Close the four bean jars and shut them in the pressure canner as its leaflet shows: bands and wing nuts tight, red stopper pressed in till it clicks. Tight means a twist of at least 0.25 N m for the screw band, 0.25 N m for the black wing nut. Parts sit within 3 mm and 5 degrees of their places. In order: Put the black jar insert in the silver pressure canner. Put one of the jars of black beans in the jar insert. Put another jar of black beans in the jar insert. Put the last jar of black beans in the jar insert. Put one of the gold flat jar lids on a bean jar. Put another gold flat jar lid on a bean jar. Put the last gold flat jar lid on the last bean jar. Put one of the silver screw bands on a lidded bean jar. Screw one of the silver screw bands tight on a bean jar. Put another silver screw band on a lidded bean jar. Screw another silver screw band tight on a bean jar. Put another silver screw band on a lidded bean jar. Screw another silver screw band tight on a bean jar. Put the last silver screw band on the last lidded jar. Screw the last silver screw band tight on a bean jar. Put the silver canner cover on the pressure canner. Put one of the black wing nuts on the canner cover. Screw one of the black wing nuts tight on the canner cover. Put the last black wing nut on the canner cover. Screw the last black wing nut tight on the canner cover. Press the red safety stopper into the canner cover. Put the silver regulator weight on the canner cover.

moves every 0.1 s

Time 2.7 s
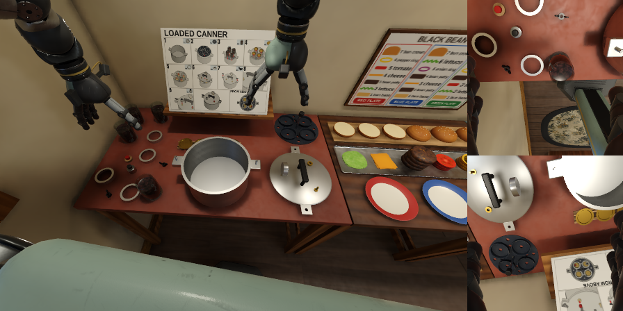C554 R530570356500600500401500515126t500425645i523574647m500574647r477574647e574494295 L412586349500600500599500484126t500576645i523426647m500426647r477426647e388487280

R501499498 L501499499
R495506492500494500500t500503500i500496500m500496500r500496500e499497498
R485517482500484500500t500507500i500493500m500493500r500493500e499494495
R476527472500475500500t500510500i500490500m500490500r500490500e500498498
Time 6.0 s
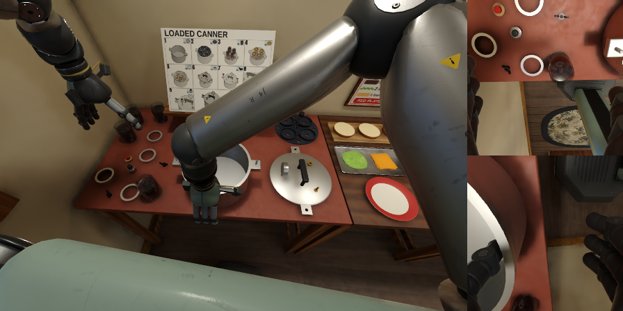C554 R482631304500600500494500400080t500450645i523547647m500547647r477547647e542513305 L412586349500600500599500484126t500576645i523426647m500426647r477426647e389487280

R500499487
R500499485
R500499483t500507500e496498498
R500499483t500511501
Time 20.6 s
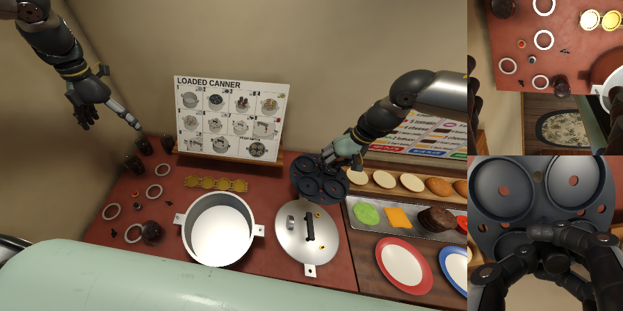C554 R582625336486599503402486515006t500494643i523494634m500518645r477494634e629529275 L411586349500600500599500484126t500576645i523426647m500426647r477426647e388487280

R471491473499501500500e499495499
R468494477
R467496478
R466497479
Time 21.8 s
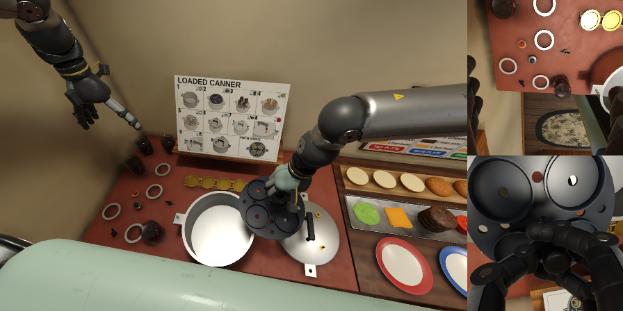C554 R532623308486599502402486516006t500495643i523494634m500518645r477494634e611525293 L411586349500600500599500484126t500576645i523426647m500426647r477426647e388487280

R458498479
R458499479e459497523
R458499479
R458498478
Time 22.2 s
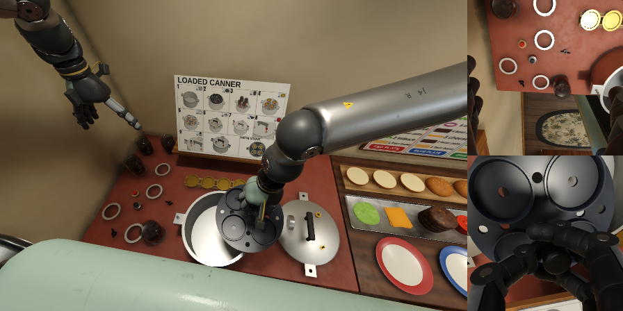C554 R513623299486599502402486516006t500495643i523494634m500518645r477494634e593524304 L412585349500600500599500484126t500576645i523426647m500426647r477426647e388487280

R459498478
R459499479
R461499480
R468498483
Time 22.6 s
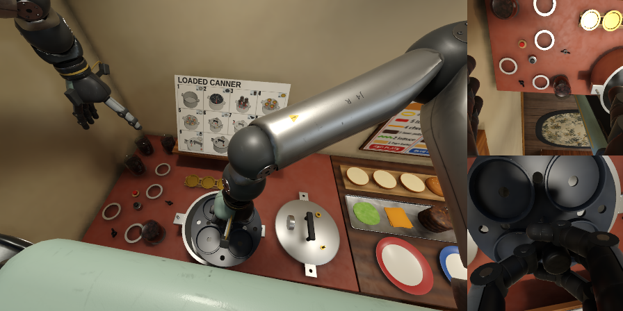C554 R495623290486599502402486516006t500495643i523494634m500518645r477494634e572525310 L412585349500600500599500484126t500576645i523426647m500426647r477426647e389487280

R476498487
R488498492
hold
hold
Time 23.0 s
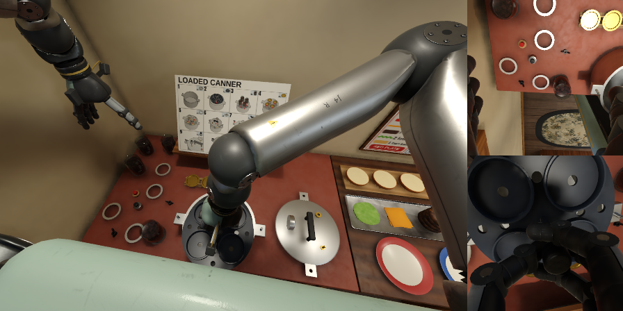C554 R490623288486599502402486516006t500495643i523494634m500518645r477494634e564526311 L412585349500600500599500484126t500576645i523426647m500426647r477426647e389487280

hold
hold
R500499499
R501500500
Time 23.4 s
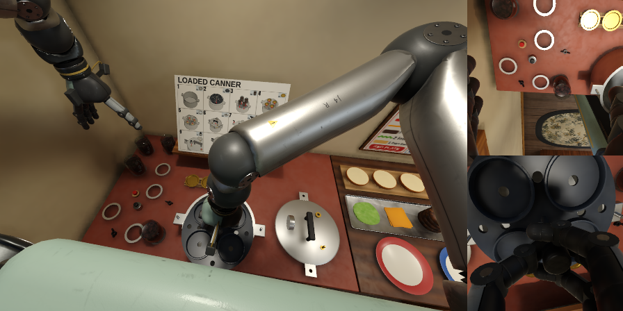C554 R490623288486599502402486516006t500495643i523494634m500518645r477494634e564526311 L412585349500600500599500484126t500576645i523426647m500426647r477426647e389487280

hold
hold
hold
hold
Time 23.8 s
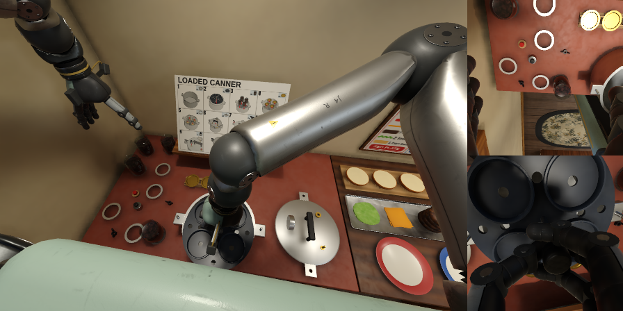C554 R490624289486599502402486516006t500495643i523494634m500518645r477494634e564526311 L412585349500600500599500484126t500576645i523426647m500426647r477426647e389487280

R501500502501501500500e500499500
R501503505
R501504507500501500500
R501504507
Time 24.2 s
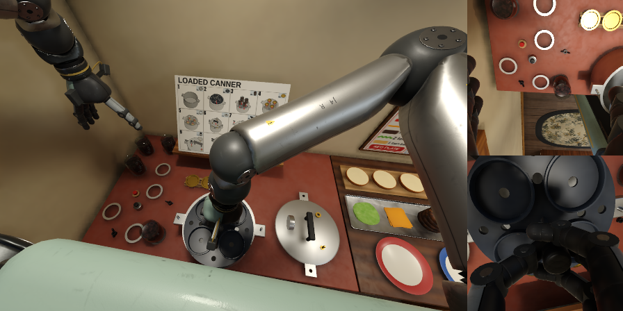C554 R491626292487599502402486517006t500495643i523494634m500518645r477494634e565527311 L412586349500600500599500484126t500576645i523426647m500426647r477426647e389487280

R501503507500502500500
R501503506
R501504506
R501504506500501501500
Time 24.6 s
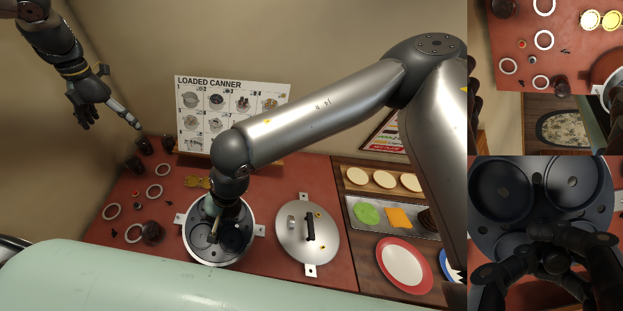C554 R490628295487599502403486519006t500495643i523494634m500518645r477494634e565529312 L412586349500600500599500484126t500576645i523426647m500426647r477426647e389487280

R501505505
R501507504501501500500
R501515501e497509502
R501524499e497515503
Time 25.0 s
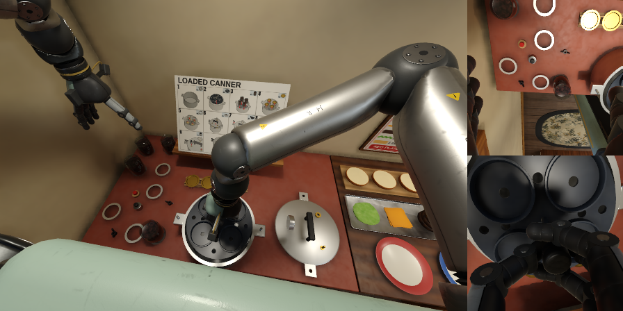C554 R491635297487599503403486520006t500495643i523494634m500518645r477494634e565532312 L412586349500600500599500484126t500576645i523426647m500426647r477426647e389487280

R501534498e495524503
R501540499e496528503
R504539502t500497501i500492494m500490497r500493495e496529502
R506532504500501500500t500494502i501491494e500522501
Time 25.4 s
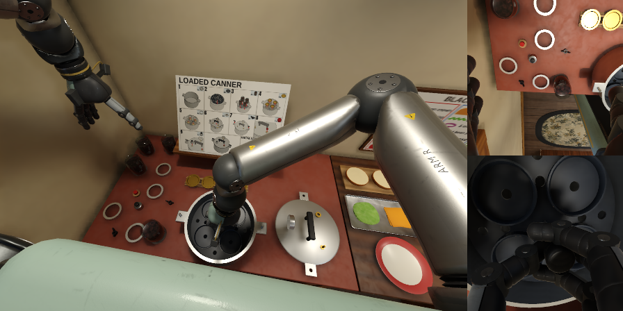C554 R491651297487599504403487520006t500495643i523492632m500518645r477491632e562543314 L412586350501600500599500484126t500576645i523426647m500426647r477426647e389487281

R502517500t500493502i500496497r500494495
R501503499r500497496
Rt500501500
Rt500507498m500494497r500499497
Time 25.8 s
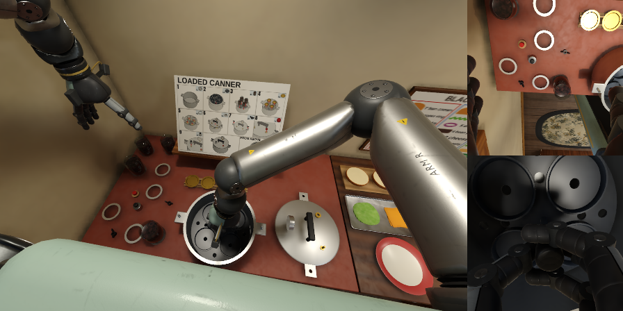C554 R490654297487599503403486521008t500489645i523490631m500514645r477486627e562546313 L412586349500600500599500484126t500576645i523426647m500426647r477426647e389487280

hold
hold
R501508501500497501500
R500517501500495501500t500507497r500499497
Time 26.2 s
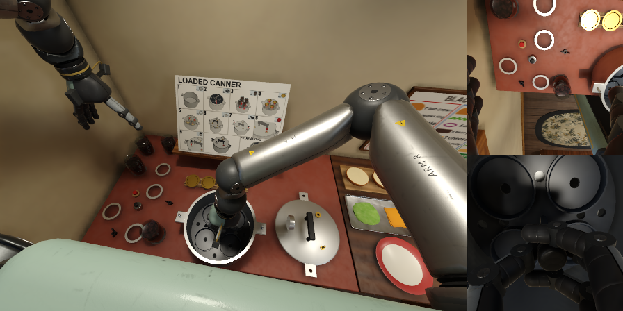C554 R490655297486599503403486519007t500491644i523490631m500515645r477486625e562548314 L412586349500600500599500484126t500576645i523426647m500426647r477426647e389487280

R500520500500496500500t500510495m500492497
R500517499500497500500t500513493
R501509499t500515491m500491496
R501501498t500516491
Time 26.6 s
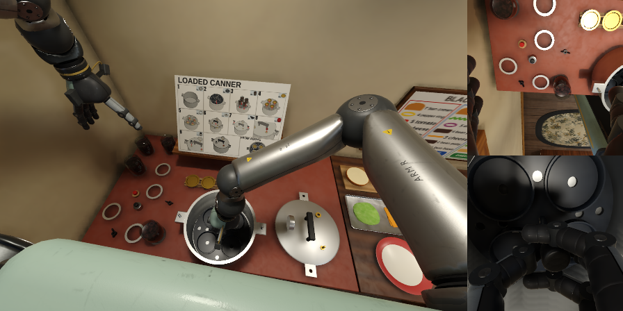C554 R490663297486599502402486514005t500495642i523490631m500517645r477485623e561553313 L412586349500600500599500484126t500576645i523426647m500426647r477426647e389487280

Ri500499499
hold
hold
R501499501500502500500
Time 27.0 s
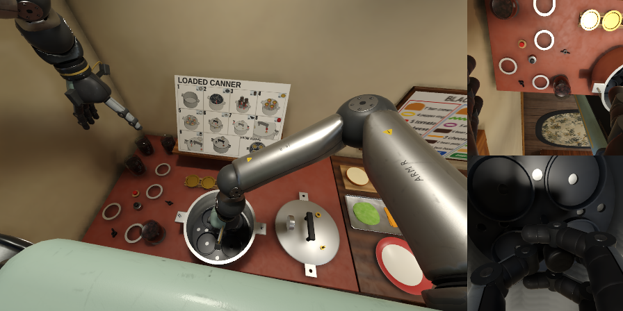C554 R490663297486599502402486515004t500497642i523490630m500518645r477485623e561553313 L412586349500600500599500484126t500576645i523426647m500426647r477426647e389487280

R502500502500503500500
R502501501500503500500
R501503500
R501504499
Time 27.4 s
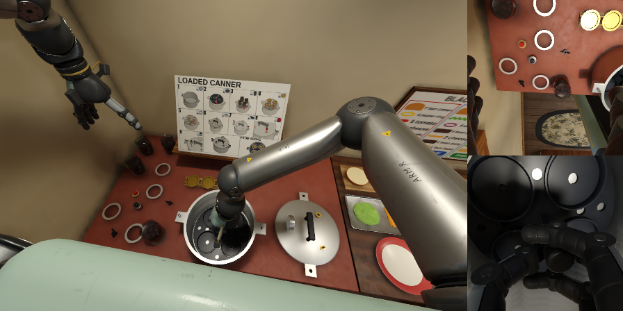C554 R491665298487599502403486518004t500497642i523490630m500519645r477485623e562554313 L412586349500600500599500484126t500576645i523426647m500426647r477426647e389487280

R501503499
R501503499
R501503499e498500500
R501497499t500497502i500499499
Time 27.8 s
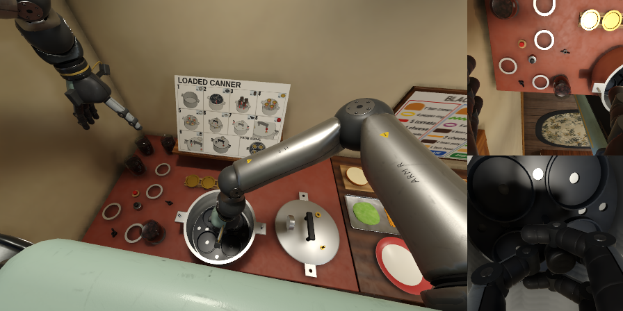C554 R491666299486599502403486518003t500498641i523490630m500519645r477485623e561555313 L412586349500600500599500484126t500576645i523426647m500426647r477426647e389487280

Rt500494503i500498498
Rt500493504
Rt500494503i500498498m500490496
Rt500497502
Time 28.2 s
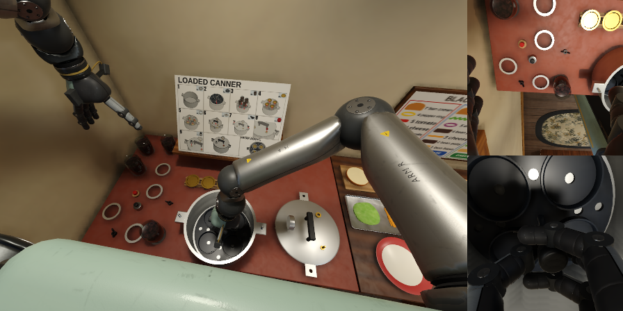C554 R491665298487599502403486518006t500490645i523487628m500514644r477485623e561554313 L412586349500600500599500484126t500576645i523426647m500426647r477426647e389487280

R501499498t500502500i499499500m501493497
R501498498
R501495499
R500494499
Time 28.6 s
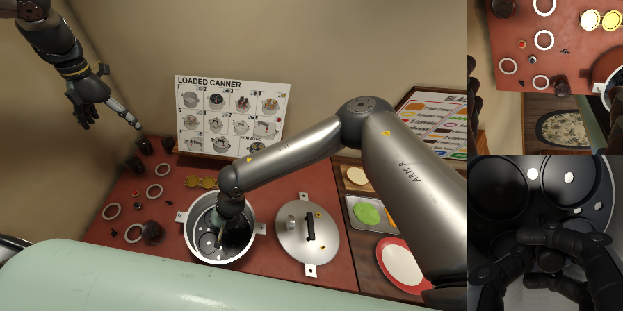C554 R491665298487599502403486518006t500489646i523486628m500513643r477485623e561554313 L412586349500600500599500484126t500576645i523426647m500426647r477426647e389487280

R498496499500502501500
R498498498
R499500499500501500500
R500501499
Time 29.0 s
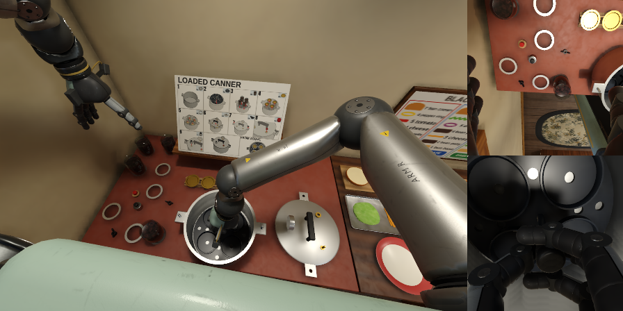C554 R490665298487599502403486520006t500489646i523486628m500513643r477485623e561554313 L412586349500600500599500484126t500576645i523426647m500426647r477426647e389487280

R501502499
R501501499
hold
Rt500511493i500499499m500493497
Rt500512493i500498498
Rt500514492i500497498m500492497
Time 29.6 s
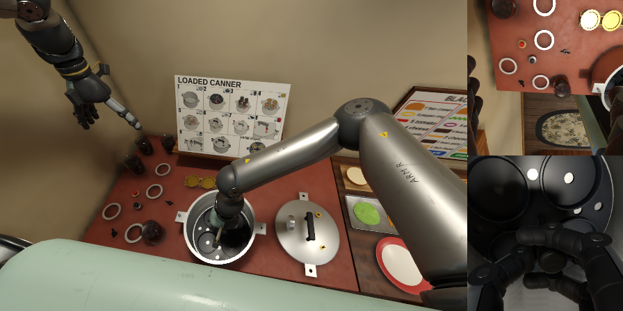C554 R490666298487599502403486520004t500491644i523486627m500513643r477485623e561555313 L412586349500600500599500484126t500576645i523426647m500426647r477426647e389487280

R500498499t500516490i500497497m500491496
R501496498t500516490
R500494498t500516491
R499495499500501501500
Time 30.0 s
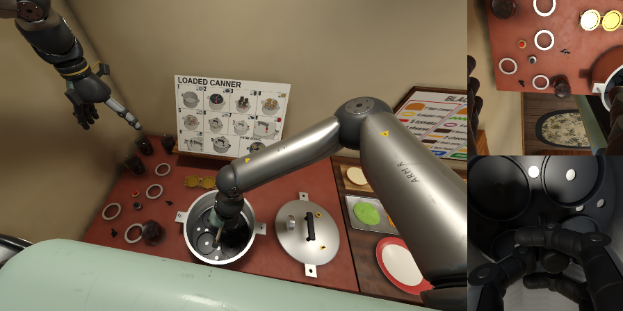C554 R490664298487599503403486520003t500494642i523485626m500515644r477485623e561554313 L412586349500600500599500484126t500576645i523426647m500426647r477426647e389487280

R499498499
R500500499
R501501499t500500501
R500502499t500498502i500498498
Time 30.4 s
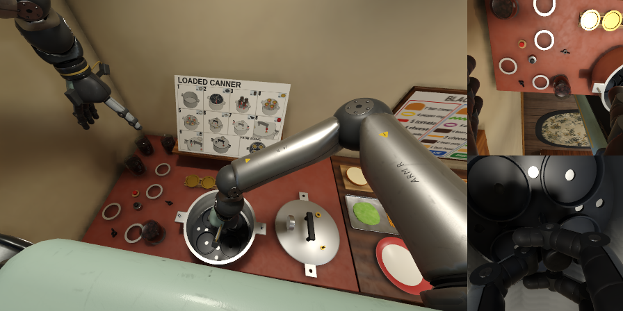C554 R490665299486599503403486521002t500496642i523484625m500515644r477485623e561555313 L412586349500600500599500484126t500576645i523426647m500426647r477426647e389487280

R500501498t500498502
Rt500499502
Rt500501501
Rt500504499i500501501
hold
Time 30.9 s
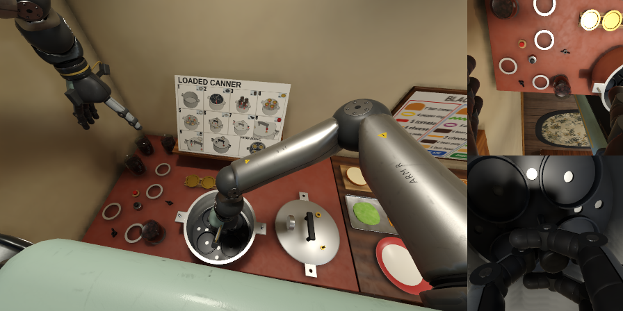C554 R489666298486599503403486521004t500492645i523482623m500513643r477485623e561555313 L412586349500600500599500484126t500576645i523426647m500426647r477426647e389487280

R502499500
R503499500
hold
R503499499
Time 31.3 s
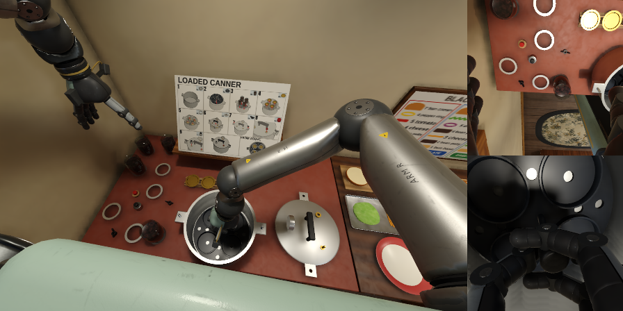C554 R490666299486599503403486521004t500492645i523482624m500513643r477485623e561555313 L412586349500600500599500484126t500576645i523426647m500426647r477426647e389487280

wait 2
Rt500506495
Rt500507494
hold
R501499499t500494499i500507506m500504499r500506506
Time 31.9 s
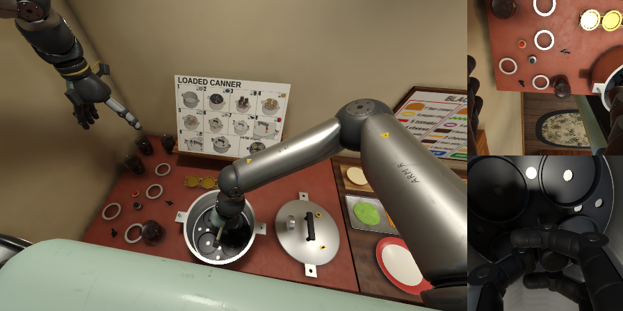C554 R490666299486599503403486521002t500493643i523483624m500513643r477485623e562555313 L412586349500600500599500484126t500576645i523426647m500426647r477426647e389487280

Rt500495498
Rt500494498i500507506m500504499r500507506
Rt500491501i500507506m500504499r500507506
Rt500487503i500507506m500504499r500507506
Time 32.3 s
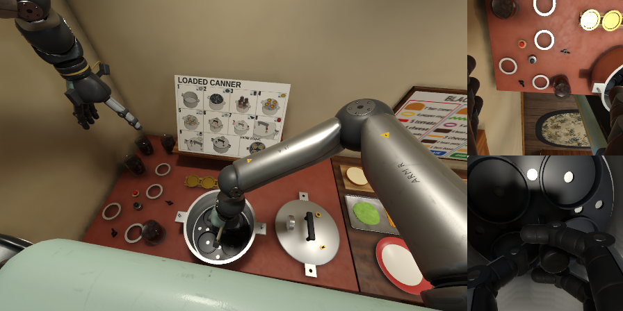C554 R490666299486599503403486521015t500486642i523490631m500518642r477493630e562555313 L412586349500600500599500484126t500576645i523426647m500426647r477426647e389487280

Rt500486503i500507505r500507505
R501501499t500487503i500508505m500506500r500508505
Ri500508505m500507501r500508505
Ri500508505m500507501r500508505
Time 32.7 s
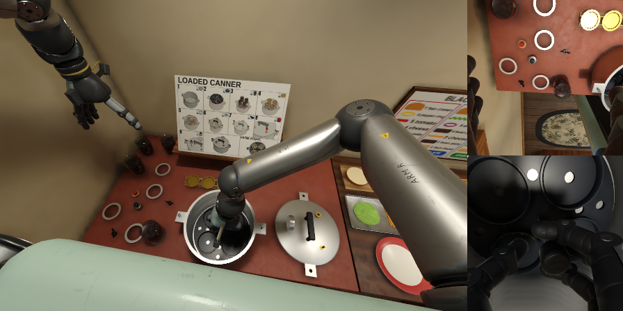C554 R490666299486599503403486521034t500473645i523499637m500524642r477502637e562556313 L412586349500600500599500484126t500576645i523426647m500426647r477426647e389487280

Ri500508504m500507501r500508504
Ri500508504m500508501r500508504
Rt500498500i500509504m500505502r500509504
Ri500509504m500502502r500509504
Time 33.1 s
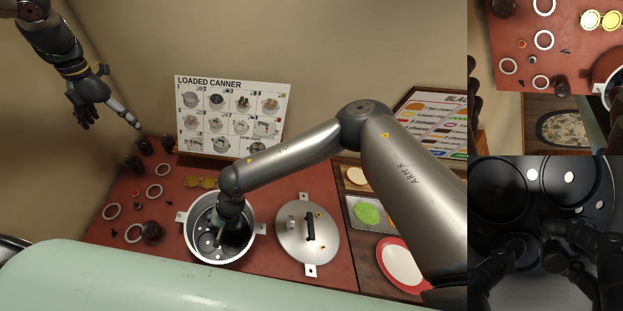C554 R490666299486599503403486521044t500471645i523508642m500532644r477511641e562556313 L412586349500600500599500484126t500576645i523426647m500426647r477426647e389487280

R501490499i500509504r500509504
R501472499t500499500i500509503m500500502r500509503
R505458498500500499500i500509503r500509503
R515449498i500508502r500509503
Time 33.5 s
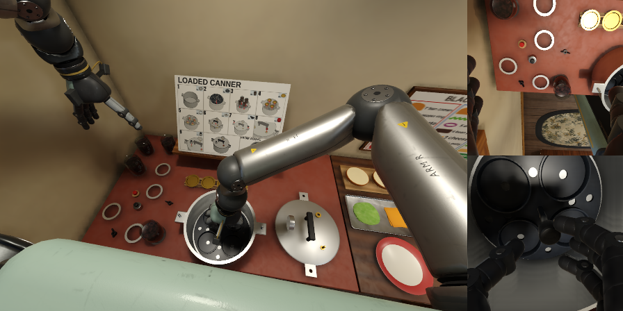C554 R492653299486599503403486521045t500470645i523519646m500532646r477522645e564549313 L412586349500600500599500484126t500576645i523426647m500426647r477426647e389487280

R530454497500500499500i500508501r500509502e528463496
R548469497500500498500i500507501m500500501r500507501
R559484496500500497500i500507501r500506500
R563494496499500497500i500507500r500505499
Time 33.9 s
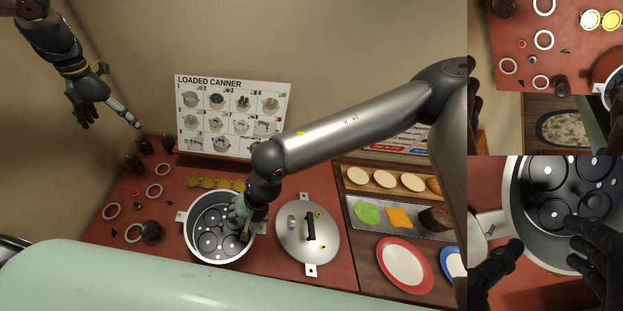C554 R513640298489599503403489521046t500470645i523527647m500533647r477530647e582536310 L412585349500600500599500484126t500576645i523426647m500426647r477426647e389487280

R563498496499500497500i500506500r500504500e556492479
R563499496499500497500i500505500r500502500e556492474
R562499496499500497500i500503500e554492469
R563499496500500497500
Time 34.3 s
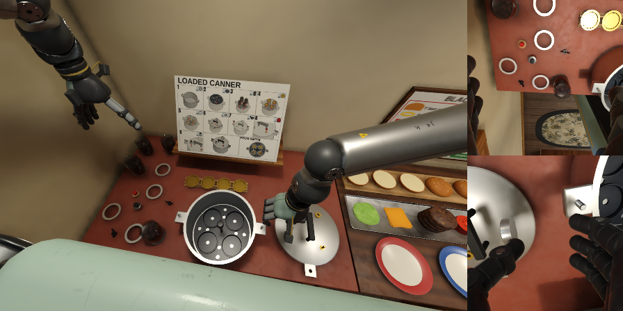C554 R540641296493600501403493521046t500470645i523532647m500532647r477533647e607533298 L411586349501600500599499484126t500576645i523426647m500426647r477426647e388487280

R562499495500500497500
R564499495499500497500
R563500496499500497500e549508445
R562500497500500497500e540511444
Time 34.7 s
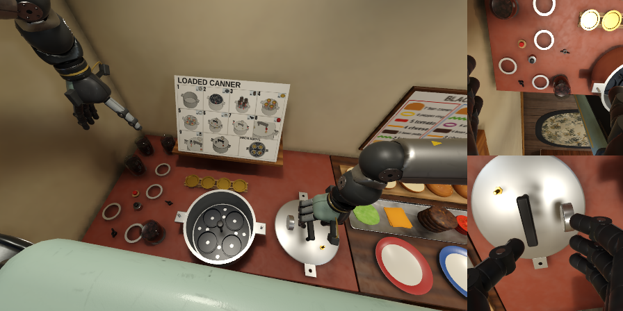C554 R564641295496600501402496521046t500470645i523532647m500532647r477533647e630534276 L411586349501600500599500484126t500576645i523426647m500426647r477426647e388487280

R557499496500500497500
R546499496500500497500
R531499497
R514499499
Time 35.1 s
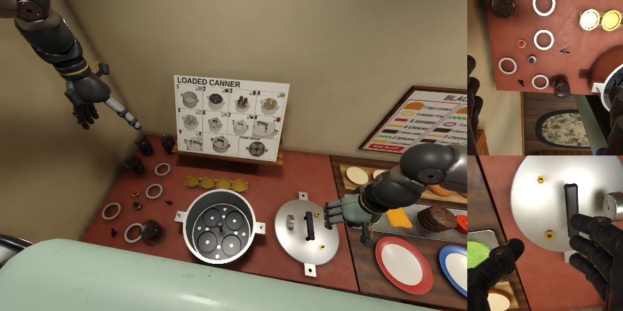C554 R585640294499600501402499521046t500470645i523532647m500532647r477533647e640537257 L411585350500600500599500484126t500576645i523426647m500426647r477426647e388487281

hold
hold
hold
hold
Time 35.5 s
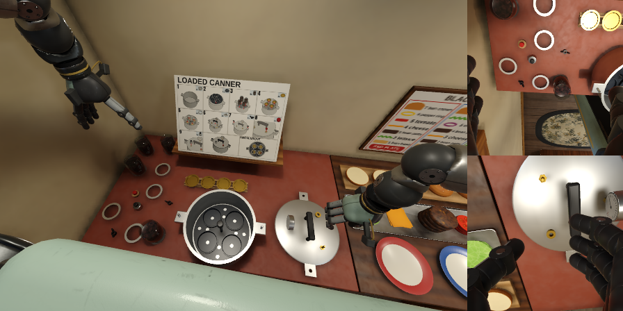C554 R586640294500600501402499521046t500470645i523532647m500532647r477533647e641537256 L411585350500600500599500484126t500576645i523426647m500426647r477426647e388487280

hold
R499499499
hold
hold
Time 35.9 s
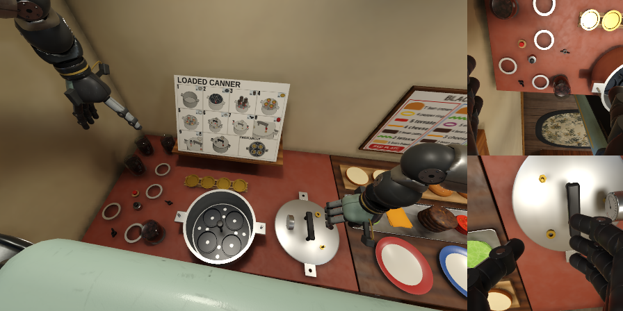C554 R585640294500600501402500521046t500470645i523532647m500532647r477533647e640537256 L411585350500600500599500484126t500576645i523426647m500426647r477426647e388487280

hold
B500499496
B501495484
B502490466
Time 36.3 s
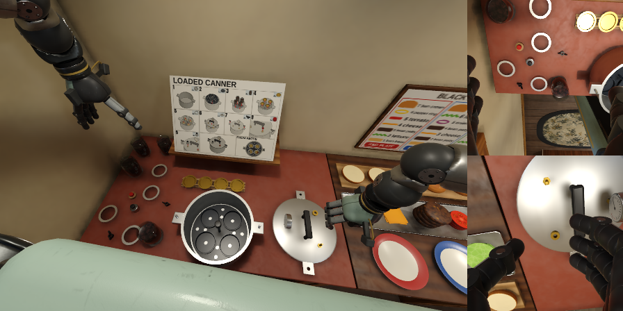C554 R586640294500600501402500521046t500470645i523532647m500532647r477533647e641537258 L412586350501600500599499484126t500576645i523426647m500426647r477426647e388487279

B503485451
B504482442
B504481441
R501500498 B503484447
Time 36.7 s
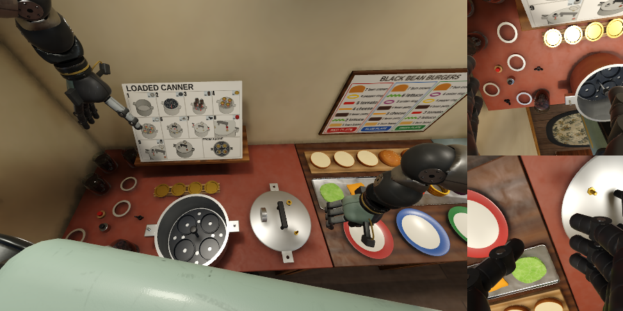C554 R585640294499600500402499521046t500470645i523532647m500532647r477533647e638537258 L411585349500600500599500484126t500576645i523426647m500426647r477426647e385487278

B502488459
B501493477
hold
hold
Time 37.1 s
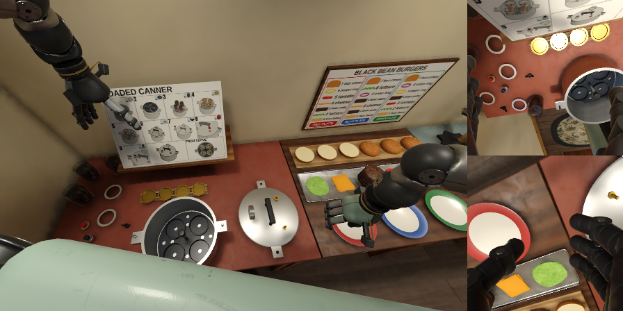C554 R585640294499600501402499521046t500470645i523532647m500532647r477533647e640537257 L411585349500600500599500484126t500576645i523426647m500426647r477426647e387487281

hold
hold
hold
hold
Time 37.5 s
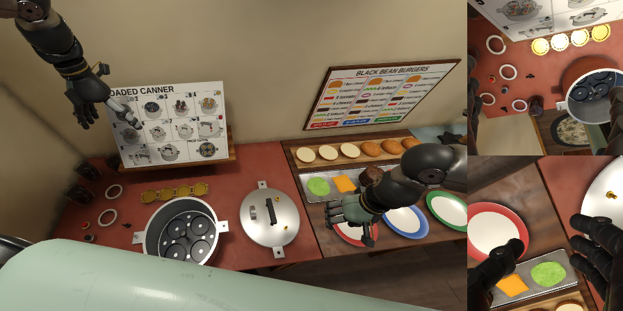C554 R585640294500600501402500521046t500470645i523532647m500532647r477533647e640537256 L411585350500600500599500484126t500576645i523426647m500426647r477426647e388487280

hold
hold
hold
hold
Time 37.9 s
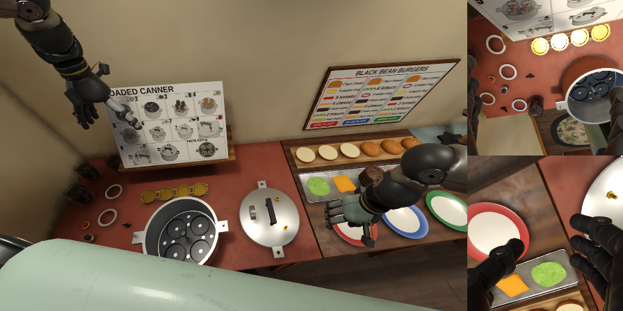C554 R585640294500600501402500521046t500470645i523532647m500532647r477533647e641537256 L411585350500600500599500484126t500576645i523426647m500426647r477426647e388487280

hold
L499499498500499500500
L497498498501498499500
L494498498501497499500
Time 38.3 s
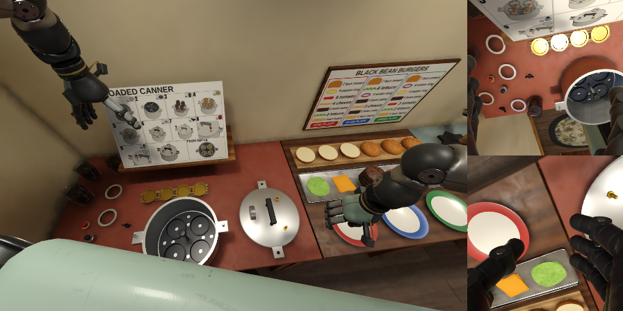C554 R585640294500600501402499521046t500470645i523532647m500532647r477533647e640537256 L410585349501600501599499486126t500576645i523426647m500426647r477426647e387488279

L491498497501495499500
L489498496501493498500
L488498495502492497500e491503490
L487497495502491497500
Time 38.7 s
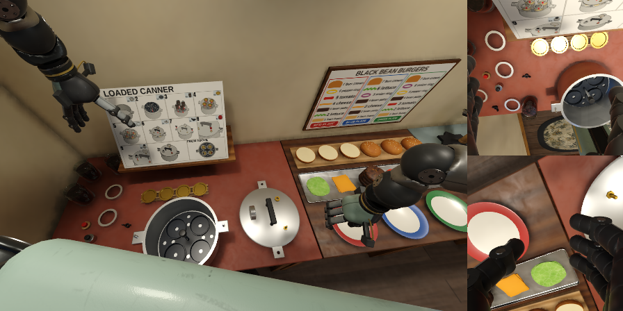C554 R585640294500600501402499521046t500470645i523532647m500532647r477533647e640537256 L406585348504600503600496495126t500576645i523426647m500426647r477426647e384489276

L486498494502490497500
L485500494502489496500
L484501493502488495500e486510485
L484502492502487494500e486511484
